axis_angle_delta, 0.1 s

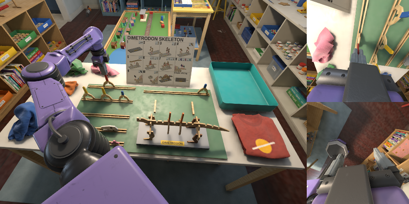R 416 -568 379, 0 0 -100, 0 -100 0, 94. L 348 744 138, 0 0 -100, -73 -68 0, 5. Base. Head 47 50. Camera 102 57 675, 43 47 -77, 74 -68 0

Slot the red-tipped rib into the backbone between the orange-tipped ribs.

right position: 0.0 0.0 0.0
left position: 0.0 0.0 0.2; gripper: 0.0
base: 0.0 0.0 0.0
head: -0.1 0.0
